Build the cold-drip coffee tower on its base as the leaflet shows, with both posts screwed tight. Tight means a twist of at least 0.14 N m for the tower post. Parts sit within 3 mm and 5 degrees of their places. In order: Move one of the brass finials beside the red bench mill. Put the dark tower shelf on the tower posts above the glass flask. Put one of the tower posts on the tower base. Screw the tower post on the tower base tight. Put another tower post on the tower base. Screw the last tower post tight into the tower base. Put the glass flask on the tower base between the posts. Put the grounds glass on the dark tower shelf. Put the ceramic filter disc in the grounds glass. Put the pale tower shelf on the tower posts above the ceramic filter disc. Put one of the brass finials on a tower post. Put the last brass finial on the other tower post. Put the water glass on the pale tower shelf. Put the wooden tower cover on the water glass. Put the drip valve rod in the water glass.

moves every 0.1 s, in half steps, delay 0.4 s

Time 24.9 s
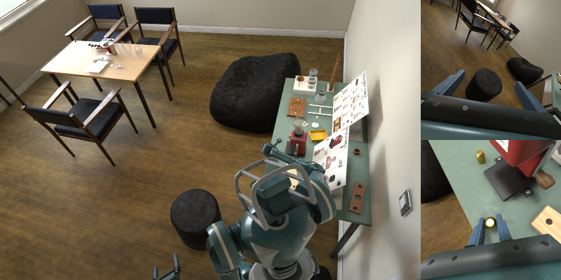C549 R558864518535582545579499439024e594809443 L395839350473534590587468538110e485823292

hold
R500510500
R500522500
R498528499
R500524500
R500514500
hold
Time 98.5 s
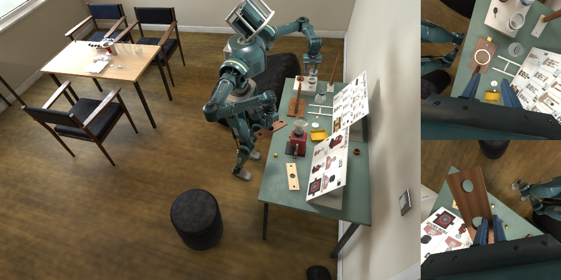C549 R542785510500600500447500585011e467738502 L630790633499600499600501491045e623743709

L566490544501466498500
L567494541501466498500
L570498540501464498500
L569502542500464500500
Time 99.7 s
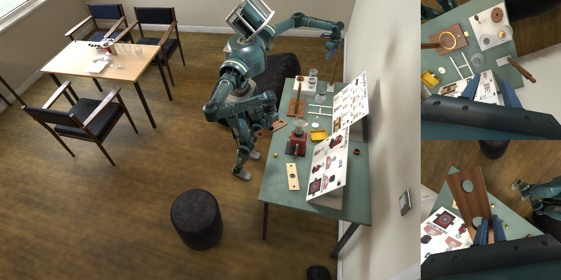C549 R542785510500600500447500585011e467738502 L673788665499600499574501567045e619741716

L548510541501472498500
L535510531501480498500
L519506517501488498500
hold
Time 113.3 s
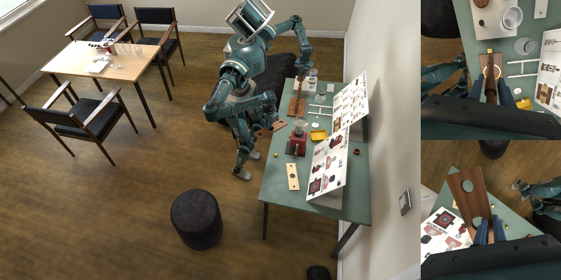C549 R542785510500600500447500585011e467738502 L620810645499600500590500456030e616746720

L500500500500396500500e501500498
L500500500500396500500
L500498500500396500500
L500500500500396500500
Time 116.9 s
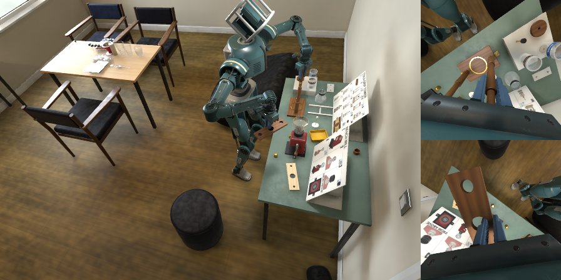C549 R542785510500600500447500585011e467737502 L620810645499600499593501537019e616746719

L501500503500604500500
L501500503500606500500
L502500501500604500500
L502500501500604500500
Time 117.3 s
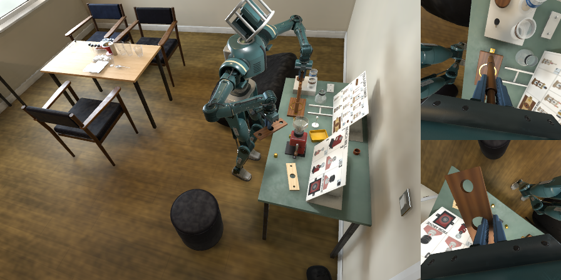C549 R542785510500600500447500585011e467737502 L619810645499600499587501450019e616745719

L502500501500604500500e502492501
L502500501500604500500
L502500501500604500500
L502500501500604500500
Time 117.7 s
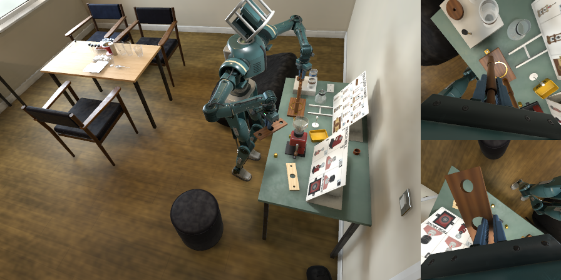C549 R542785510500600500447500585011e467737502 L619810645499600500534500406019e616745719

L502500501500604500500
L502500501500606500500
L502500501500598500500e502490501
L503500499500560500500
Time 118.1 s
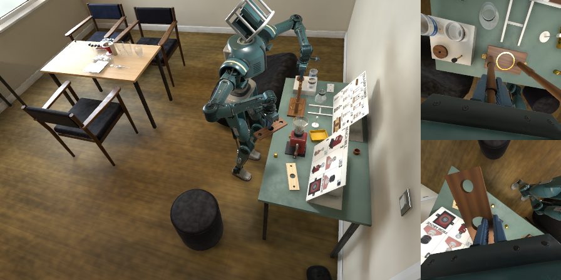C549 R542785510500600500447500585011e467738502 L619810645499600500456499410019e616745719

hold
hold
L500500500500500500500
L500500500500500500511
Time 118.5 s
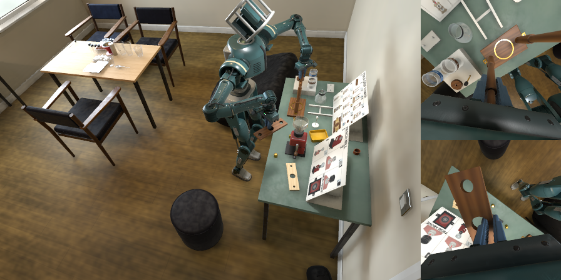C549 R542785510500600500447500585011e467738502 L619810645499600500404499472019e617743719

hold
hold
L500500500
L500500500500492500500
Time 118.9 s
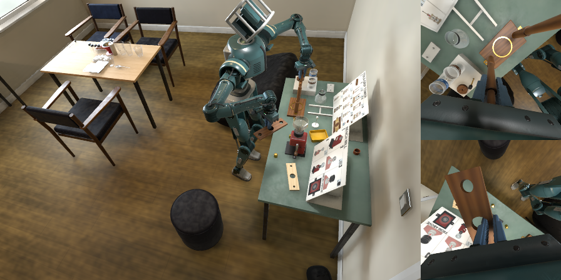C549 R542785510500600500447500585011e467738502 L619810645499600500403499475020e617743719

L500500500500456500500
L500500500500416500500
L500500500500398500500
L500500500500396500500
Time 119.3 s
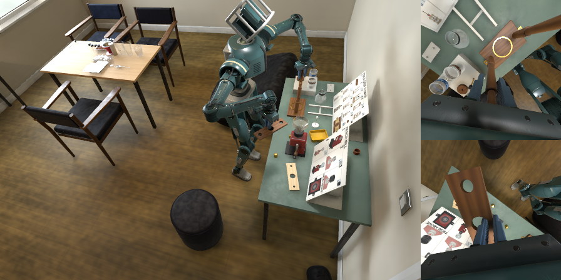C549 R542785510500600500447500585011e467738502 L620810645499600500404499473030e617743719

L500500500500396500500
L500500500500398500500
L500500500500396500500e500498500
L500500500500396500500
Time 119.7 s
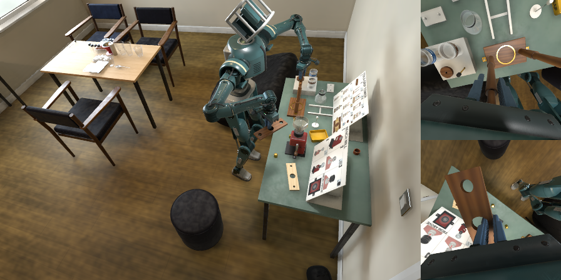C549 R542785510500600500447500585011e467738502 L620810645499600500445499417030e616744719

L500500500500396500500
L500500500500396500500
L500500500502396501500
L500500500500396500500
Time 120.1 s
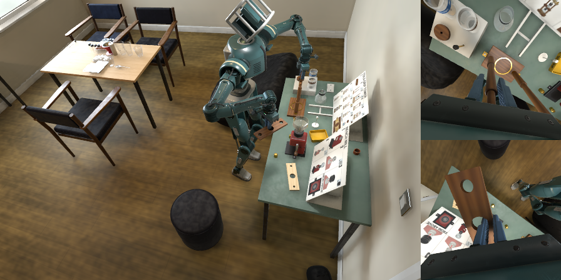C549 R542785510500600500447500585011e467738502 L620810645499600500511500401030e616745719

L498500499500396500500e501498498
L500500500500396500500
L500500500500396500500
L499502502500396500500
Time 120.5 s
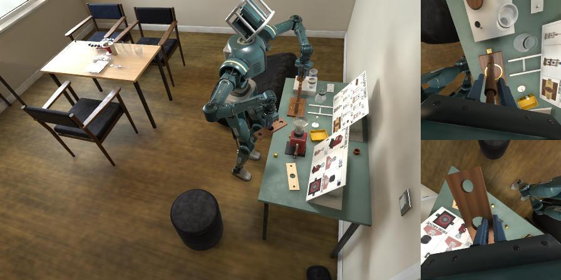C549 R542785510500600500447500585011e467738502 L620810645499600500579501439030e616746719

L500500500500396500500
L500500500500396500500e502498496
L500500500500396500500
L500500500500396500500
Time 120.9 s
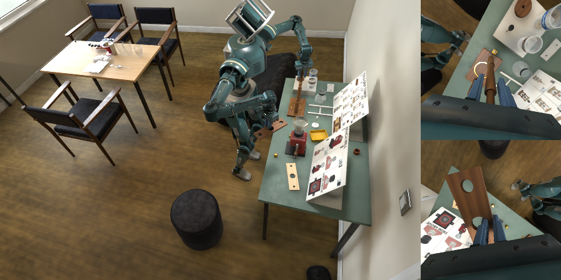C549 R542785510500600500447500585011e467738502 L620810645499600500599501514030e616746719

L500500500500396500500
L500500500500396500500
L500500500500396500500
L500500500500396500500e500500500
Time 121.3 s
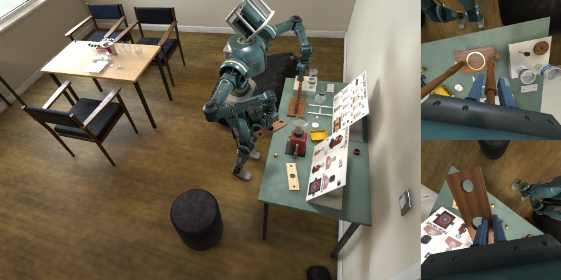C549 R542785510500600500447500585011e467738502 L620810645499600500559500581030e616746719

L500500500500396500500
L500500500498396499500
L500500500500396500500
L500500500500404500500
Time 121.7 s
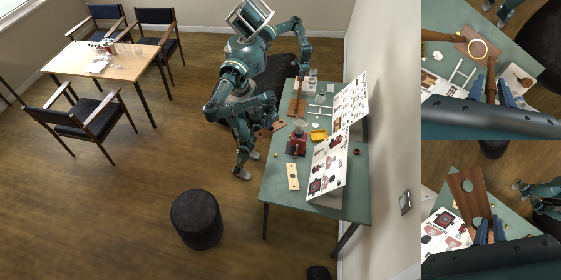C549 R542785510500600500447500585011e467737502 L620810645499600500474499596030e616747719

L500500500500440500500e501498498
hold
hold
L500500500500500500469
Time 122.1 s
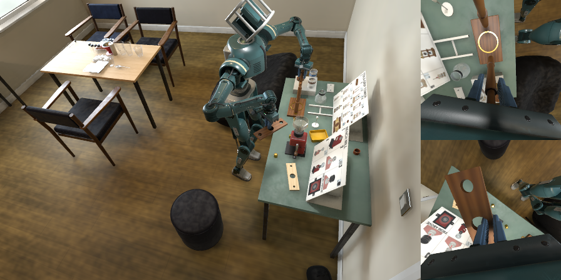C549 R542785510500600500447500585011e467737502 L620810645499600500414499550030e616749719

hold
hold
hold
L500500500500508500500
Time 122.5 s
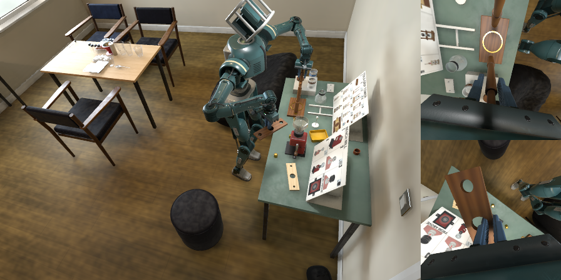C549 R542785510500600500447500585011e467738502 L620810645499600500410499543030e616748719

L500500500500546500500
L500500500500584500500
L500500500500600500500
L500500500500604500500
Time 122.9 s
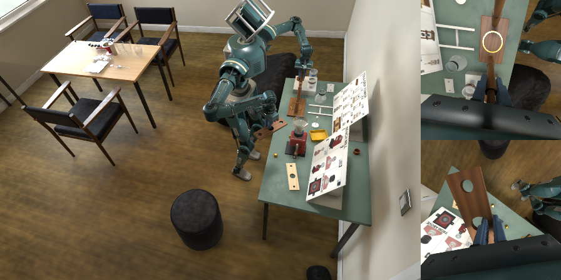C549 R542785510500600500447500585011e467738502 L620810645499600500410499545019e616748719

L500500500500604500500e502492501
L500500500500604500500
L500500500500604500500
L500500500500604500500
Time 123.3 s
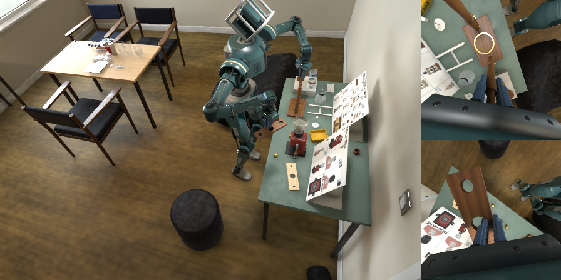C549 R542785510500600500447500585011e467738502 L620810645499600500461500592019e616748719

L500500500500604500500
L499500502500604500500
L499500502500604500500e501492498
L499500502500604500500
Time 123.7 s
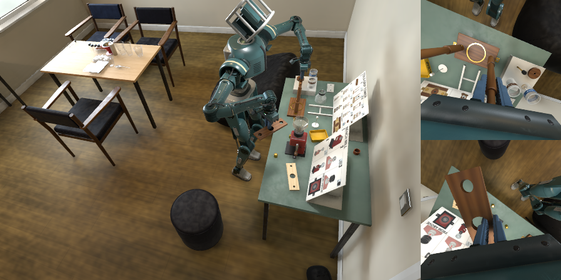C549 R542785510500600500447500585011e467738502 L620810645499600500530500596019e616747719

L501500503500604500500
L501500503500606500500
L501500503500604500500
L501500503500604500500
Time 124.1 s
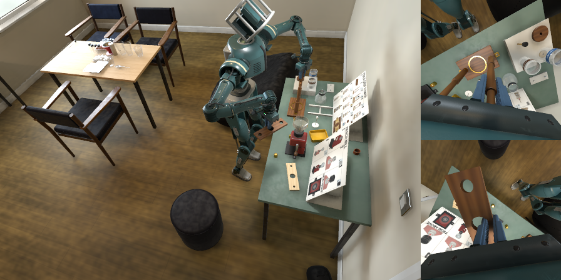C549 R542785510500600500447500585011e467738502 L620810645499600500589501545019e616746719

L501500503500604500500e502492496
L501500503500604500500
L501500503500604500500
L502500501500604500500
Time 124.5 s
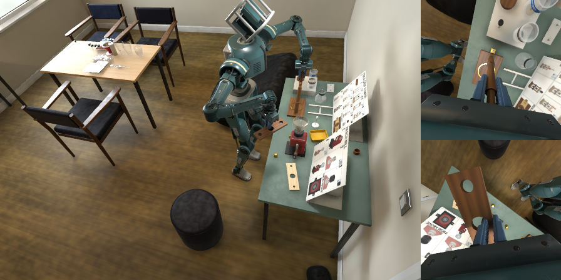C549 R542785510500600500447500585011e467738502 L619810645499600499591501458019e616746719

L502500501500604500500
L502500501500604500500
L502500501500604500500
L502500501500604500500e502490501
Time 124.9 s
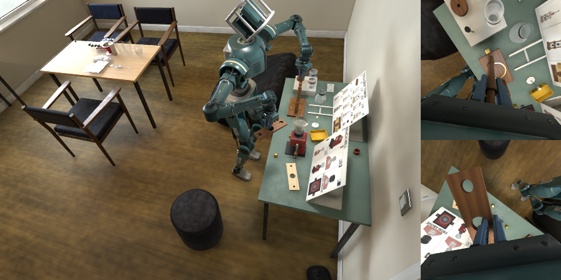C549 R542785510500600500447500585011e467738502 L619810645499600500542500409019e616745719

L502500501500604500500
L502500501500604500500
L502500501500604500500
L502500501500596500500
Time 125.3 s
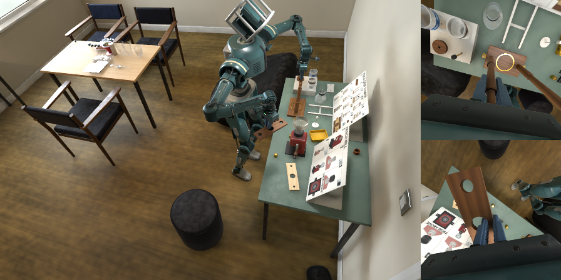C549 R542785510500600500447500585011e467738502 L619810645499600500465499406019e616745719

L502500501500560500500
hold
L500500500500504500500
hold
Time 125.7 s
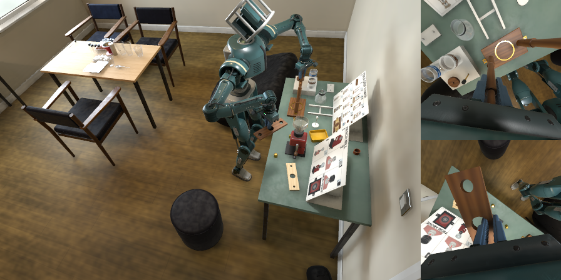C549 R542785510500600500447500585011e467738502 L619810645499600500409499459019e617744719

hold
L500500500500500500511
hold
hold
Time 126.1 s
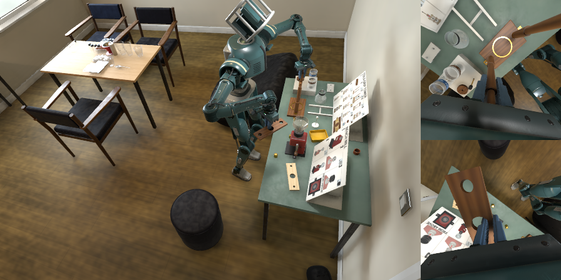C549 R542785510500600500447500585011e467738502 L619810645499600500403499476019e617744719

hold
L500500500500492500500
L500500500500454500500
L500500500500412500500
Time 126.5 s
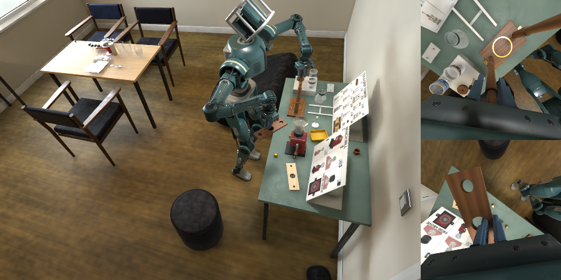C549 R542785510500600500447500585011e467738502 L620810645499600500403499476030e617744719

L500500500500396500500
L500500500500394500500e501496498
L500500500500394500500
L500500500500392500500
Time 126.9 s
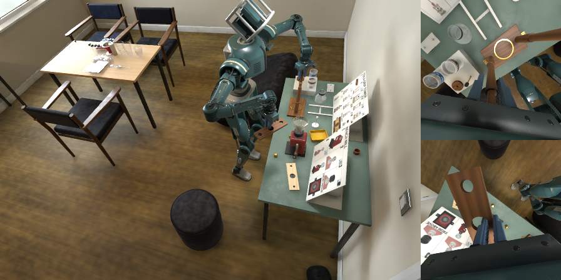C549 R542785510500600500447500585011e467738502 L620810645499600500417499444030e616745719

L500502500500392500500
L500500500500392500500
L500500500500394500500
L500500500500394500500
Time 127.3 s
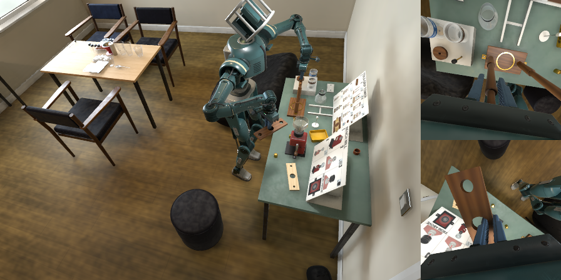C549 R542785510500600500447500585011e467737502 L620810645499600500474499404030e616744719

L500500500500392500500e502498496
L500500500500392500500
L500500500500394500500
L500500500500394500500
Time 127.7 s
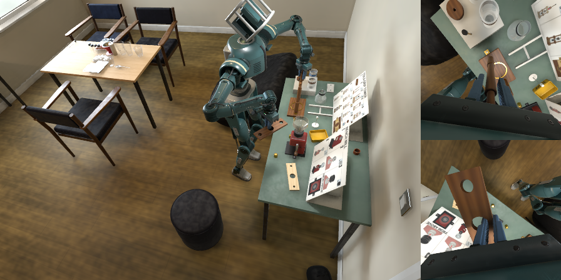C549 R542785510500600500447500585011e467737502 L620810645499600499553500415030e616746719

L500500500500392500500
L500500500500392500500e501500498
L500500500500392500500
L500500500500392500500
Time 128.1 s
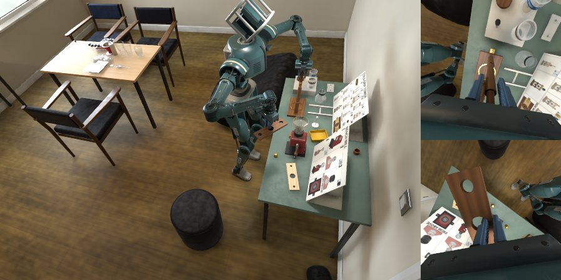C549 R542785510500600500447500585011e467738502 L620810645500600500598500481030e616746719

L500500500499394502500
L500500500499394502500
L500500500500392500500e501498498
L500500500500392500500
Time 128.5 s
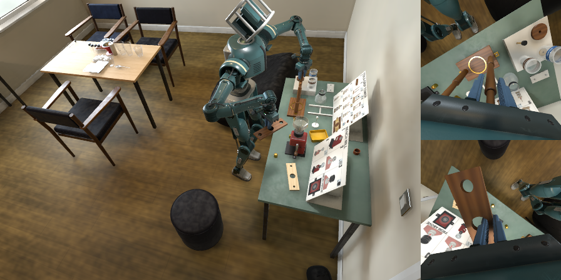C549 R542785510500600500447500585011e467738502 L620810645500600500580500560030e616746719

L500500500500392500500
L499500502500392500500
L500500500500394500500
L500500500500394500500
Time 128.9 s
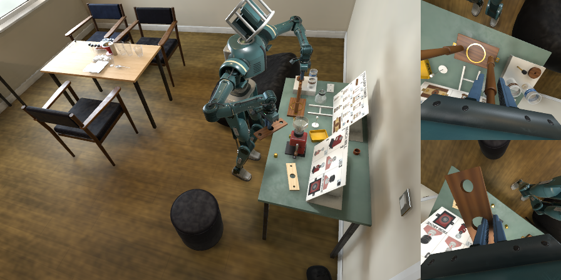C549 R542785510500600500447500585011e467738502 L620810645499600500501500600030e616747719

L500500500500392500500e501498498
L500500500500400500500
L500500500500438500500
hold
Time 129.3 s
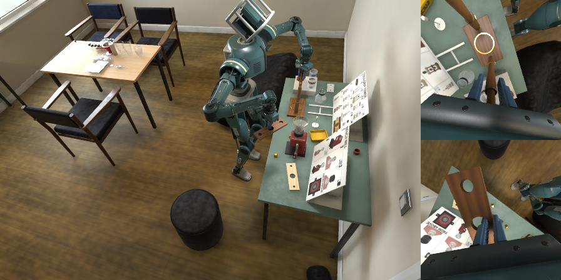C549 R542785510500600500447500585011e467738502 L620810645499600500427499569030e616748720

hold
L500500500500500500470
hold
hold
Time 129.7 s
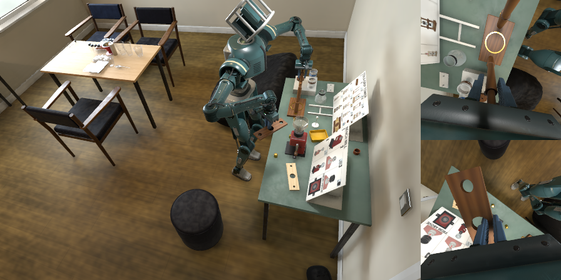C549 R542785510500600500447500585011e467738502 L620810645499600500404499527030e616748720

hold
L500500500500508500500
L500500500500544500500
L500500500500580500500
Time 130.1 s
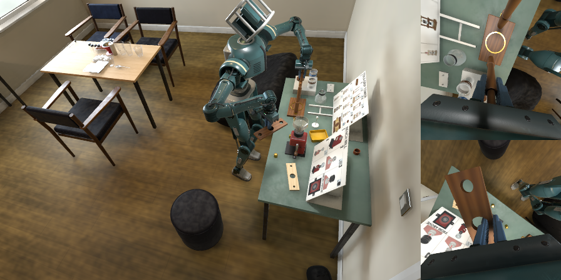C549 R542785510500600500447500585011e467738502 L620810645499600500404499527020e616748720

L500500500500596500500
L500500500500600500500
L500500500500602500500e502490501
L500500500500600500500
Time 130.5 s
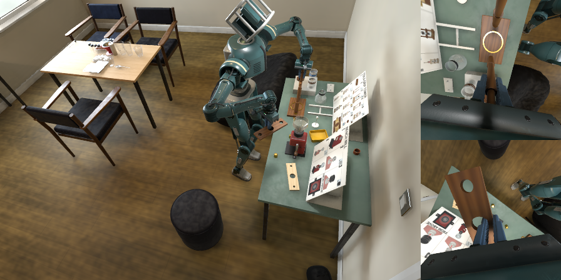C549 R542785510500600500447500585011e467738502 L620810645499600500412499548019e616748720

L500500500500600500500
L500500500500600500500
L500500500500600500500
L499500502500602500500
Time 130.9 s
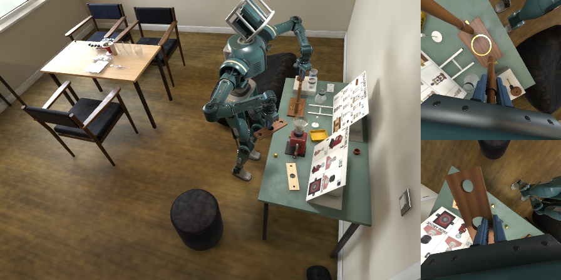C549 R542785510500600500447500585011e467738502 L620810645499600500470500595019e616747719

L499500502500600500500
L499500502500600500500
L500500500500602500500e503492499
L502500501500602500500
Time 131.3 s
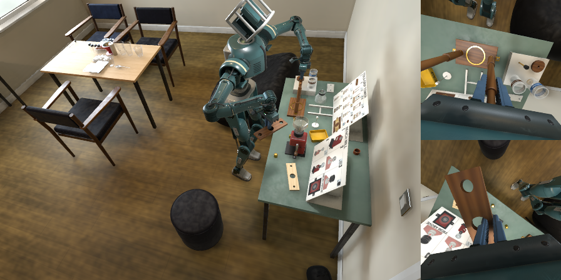C549 R542785510500600500447500585011e467737502 L620810645499600500545501589019e616747719

L502500501500600500500
L500500500500594500500
L500500500500560500500
hold
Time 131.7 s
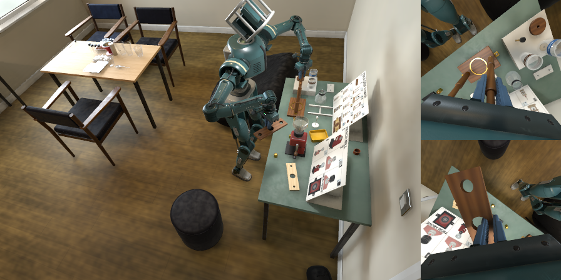C549 R542785510500600500447500585011e467738502 L619810645499600500594501533019e616746719

hold
hold
L502500501500546500500
L502500501500590500500
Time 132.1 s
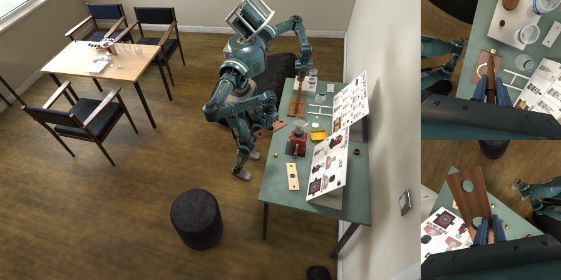C549 R542785510500600500447500585011e467738502 L620810645499600500598501479019e616746719

L500500500500604500500
L500500500500596500500e502490501
L500500500500562500500
hold
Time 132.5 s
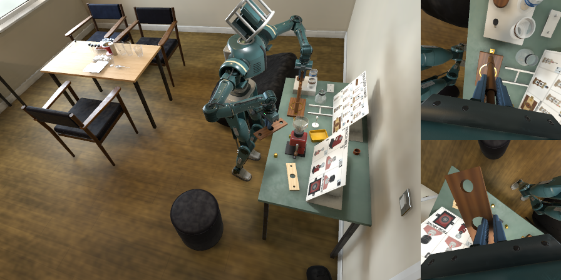C549 R542785510500600500447500585011e467738502 L620810645499600500586501448019e616746719

hold
hold
hold
hold
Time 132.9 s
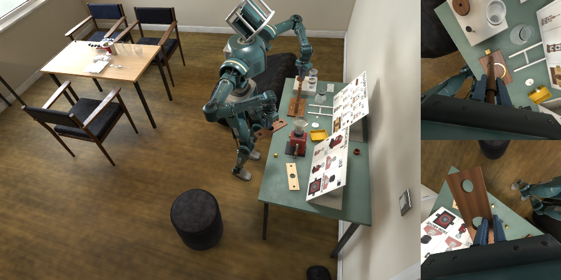C549 R542785510500600500447500585011e467738502 L620810645499600500554500416019e616745719

hold
L497500501
hold
hold
L498500499500502500511
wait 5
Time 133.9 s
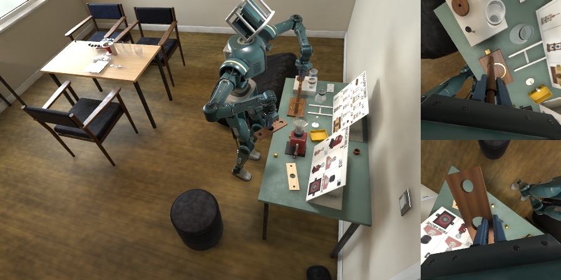C549 R542785510500600500447500585011e467738502 L619810645499600500553500415028e616745719

L499476502
L499452502
L500438500
L500434500
L505446502500502500500
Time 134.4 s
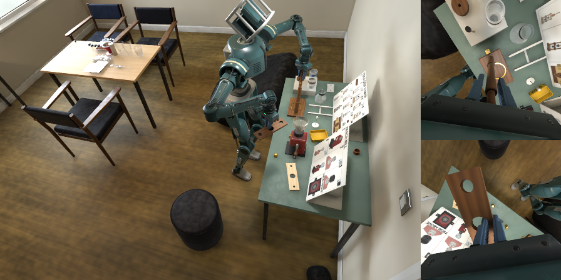C549 R542785510500600500447500585011e467738502 L619808645499600500553500415030e616744720

L515464506501506498500
L533490515501516492500
L551512523501526487540
L559526524500530485540
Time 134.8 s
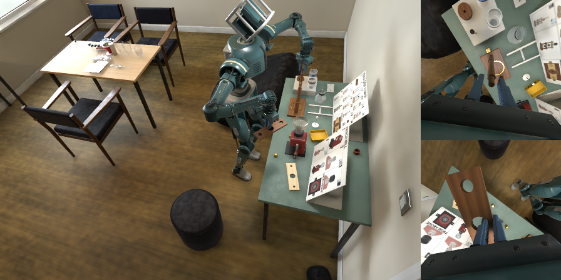C549 R542785510500600500447500585011e467738502 L619796645500600500552500415030e616741720

L561534520499532482536
L560542513499532482500
L556546507501532483500
L550552500499532482500
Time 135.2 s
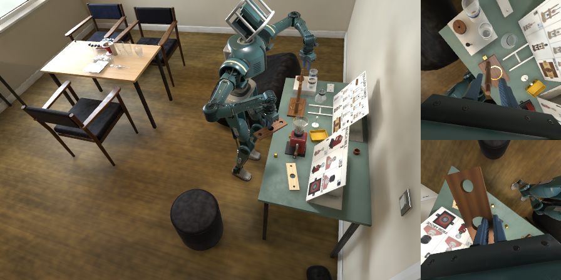C549 R542785510500600500447500585011e467738502 L630796649508600499537496407045e613741724

L544556493499532482500
L538558484499532482500
L531560474499532482500
L530560472499532482500
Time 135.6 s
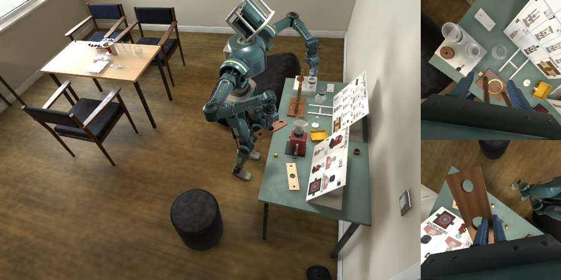C549 R542785510500600500447500585011e467738502 L641805651519598496515493401072e612742725

L531558474499532482500e513518480
L532558482499532482500e512512483
L534558487499532482500e508514488
L530556491498530484500
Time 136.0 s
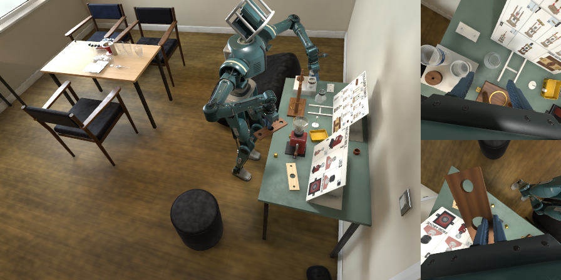C549 R542785510500600500447500585011e467738502 L649818647530595490489493401072e613746723

L526554492500528485500
L518548493499524487500
L512540492498520490500
L506522496500512496500
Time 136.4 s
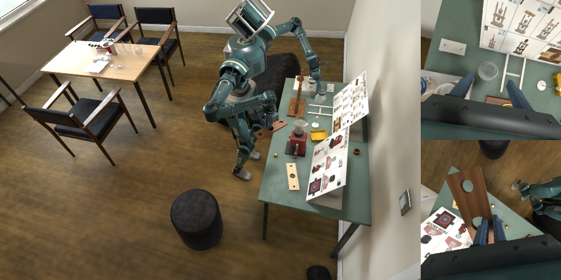C549 R542785510500600500447500585011e467738502 L657833643539590480462496408072e616751719

hold
L500500500
hold
hold
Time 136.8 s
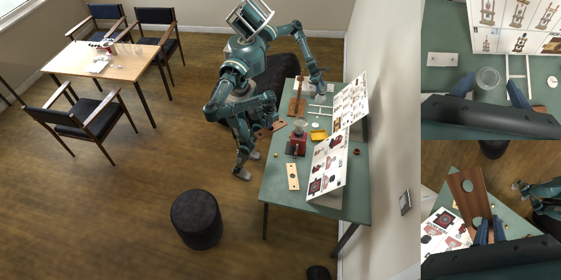C549 R542785510500600500447500585011e467738502 L660841642543587474449499414072e616754717

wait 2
L503520497
L510540493
L510542493
L509532495
L504516500
